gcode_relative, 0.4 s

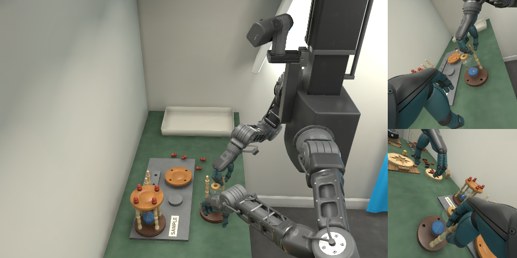R 323 -8 151, 1 4 -100, 84 54 3, 12, tips 14 32 124, 24 57 125, 6 59 125, -10 43 55. L 347 218 176, 0 -1 -100, -57 82 -1, 66, tips 15 -7 124, 21 -87 126, 4 -88 125, -12 -88 122. Base. Camera 373 1136 1184, 5 -83 -56, -100 -5 -1

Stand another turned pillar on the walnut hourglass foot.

T1 G91 G1 X0.0 Y0.0 Z0.0 A0.0 B0.0 C0.0 S18.6
T1 M100 (thumb) 0.8 0.1 0.1
T1 M100 (index) 0.1 4.6 0.0
T1 M100 (middle) 0.0 2.7 0.0
T1 M100 (ring) 0.0 -1.0 5.1
T2 G91 G1 X0.0 Y0.0 Z0.0 A0.0 B0.0 C0.0 S66.4
